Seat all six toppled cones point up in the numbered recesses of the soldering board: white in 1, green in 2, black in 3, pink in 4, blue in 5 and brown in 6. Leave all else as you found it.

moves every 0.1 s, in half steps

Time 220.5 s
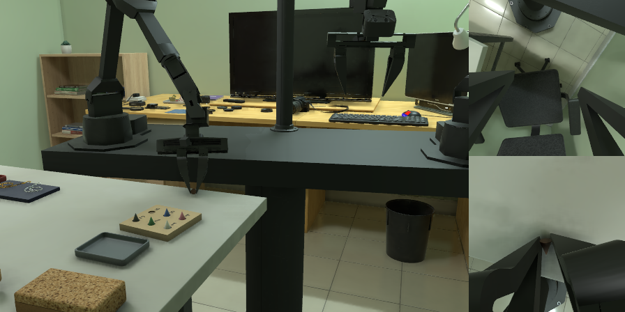C515 R475575455500588453400498497011 L560525448499600500597501477066

hold
hold
R511456486
R511432480499504494500
R504420470512516495500
R495420459528532492500
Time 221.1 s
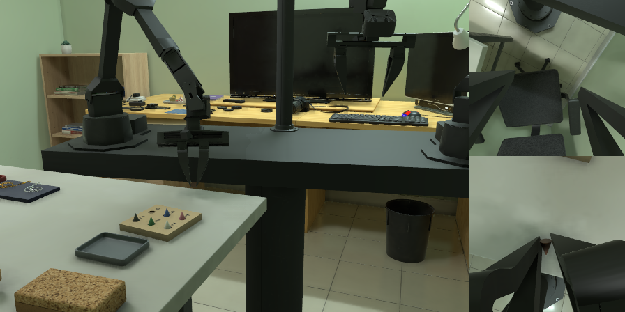C515 R475570454497590457400496499011 L560525448499600500597501477066

R484434448549550488500
R479446441566564479500
R478462435580570472500
R478470433582574464500
R478472430580574457500
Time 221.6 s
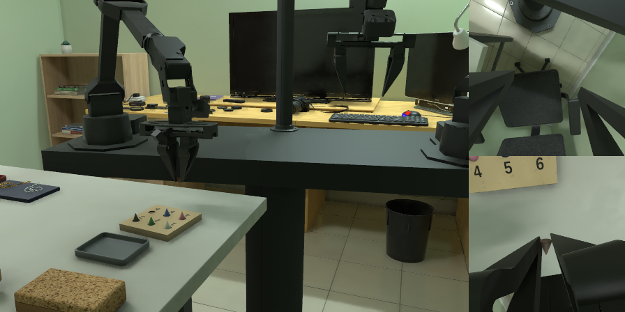C515 R470564444501600506409498541011 L560525448499600500597501477066

R476474428576574449500
R473480426571574442500
R470484423565574437500
R469490428555568436500
R472494433544558440500
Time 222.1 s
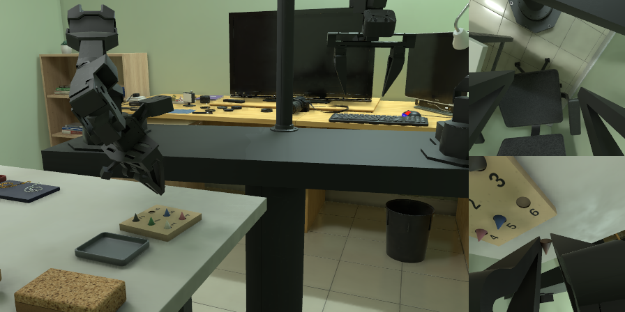C515 R465564433542582538436497576011 L560525448499600500597501477066

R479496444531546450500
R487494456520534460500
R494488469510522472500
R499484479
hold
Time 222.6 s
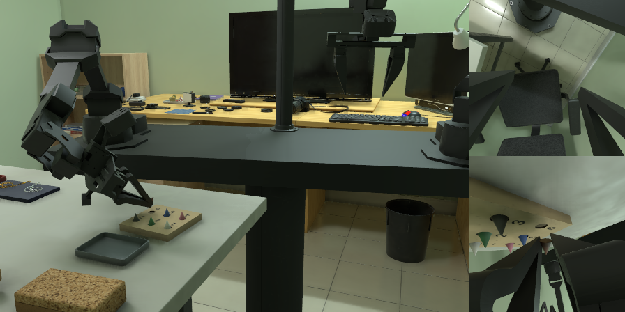C515 R462567426569561538454496589011 L560525448499600500597501477066

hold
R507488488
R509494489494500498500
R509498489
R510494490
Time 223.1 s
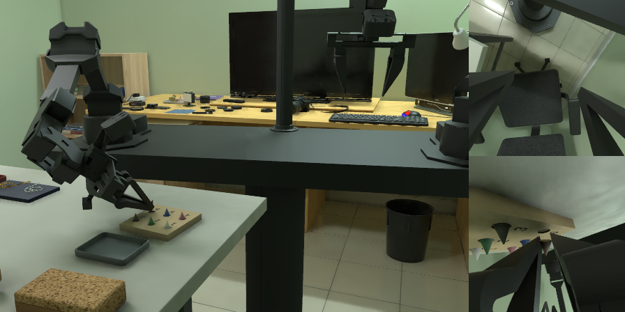C515 R462569426570561538455496589011 L560525448499600500597501477066

R510490490
hold
R509484492
hold
R509482492493498496511
R505476491
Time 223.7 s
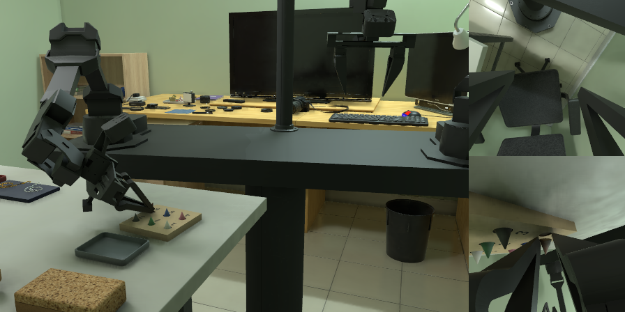C515 R462569426570561538455496589014 L560525448499600500597501477066

R502470488493500496500
R500468490
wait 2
R502464491
R501460493491500498500
hold
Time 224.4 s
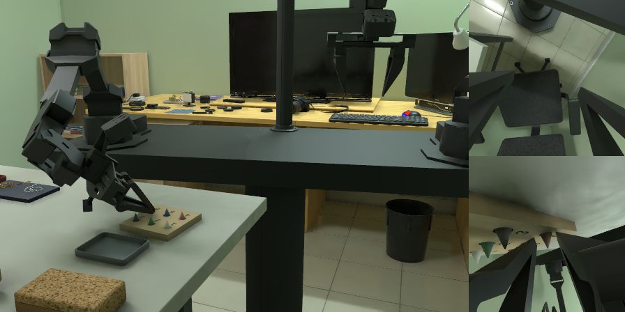C515 R462569426570560538455496589022 L560525448499600500597501477066

R501460493
hold
hold
R500466490493500496488
R500470490
